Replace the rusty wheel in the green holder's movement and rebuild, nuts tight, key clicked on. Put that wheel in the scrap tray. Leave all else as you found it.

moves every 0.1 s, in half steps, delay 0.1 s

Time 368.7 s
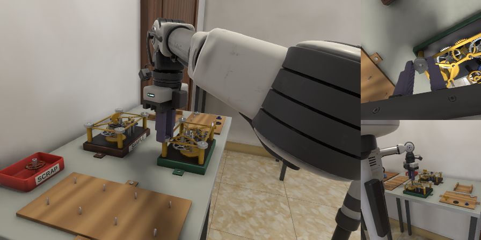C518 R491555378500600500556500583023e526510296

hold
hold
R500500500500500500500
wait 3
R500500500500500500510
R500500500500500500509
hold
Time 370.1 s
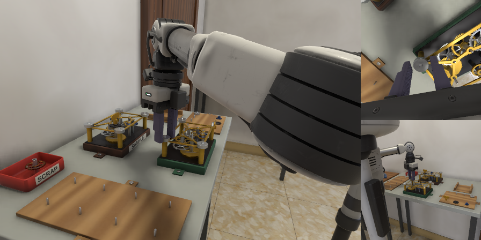C518 R491555378500600500563500578032e526511296

R503468505
R507464522500492500500
R512472543502480499500
R517484568500464500500
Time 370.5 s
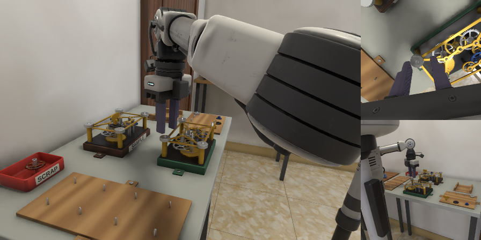C518 R492549381499600500560500580032e525508298

R522492586500448500500
R526496599500436500500
R527500600502430499500
R527504600502422499500
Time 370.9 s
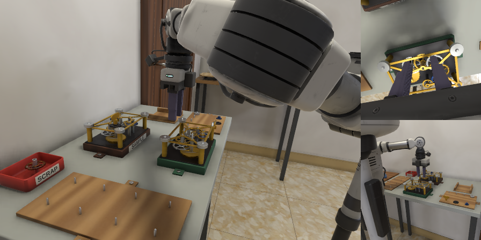C518 R497547400500600499524501597032e517500311

R526506599503416501500e465478584
R526506599501414502500e466488588
R526508599502410499500e464506592
R527510600503408501500e469506593
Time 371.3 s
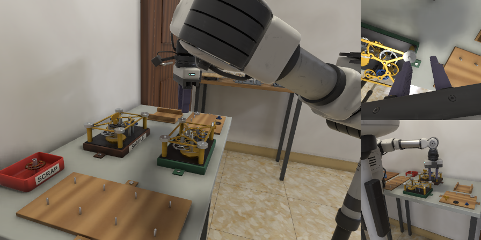C518 R503548421500600499463500593032e510494329

R527512600503408501500e473512596
R526512599501410502500e480510598
R526514599500412500500e491498598
R526516599503418501500e496504597
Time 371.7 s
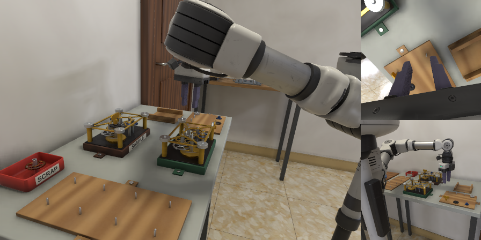C518 R508551443500600499413500550032e504496350

R526518599503422501500e496518594
R526524596502428499500e502518595
R525526594500434500500
R523530588501448502500
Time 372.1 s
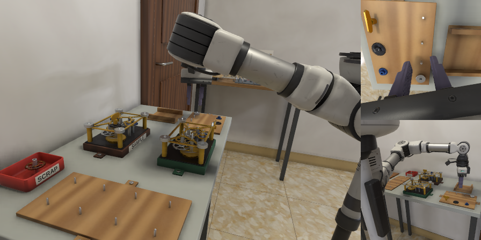C518 R514555464501600499400501496032e504498372

R521534580501462502500
R514536556503478501500
R509532530
R502518511
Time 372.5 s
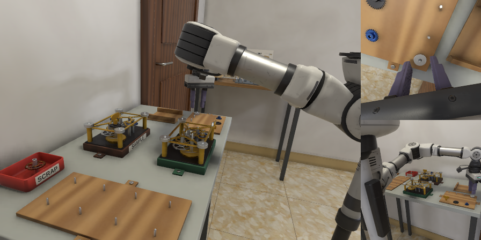C518 R518563479500600500404500472032e507500389

R499506503
hold
hold
hold
R500512500
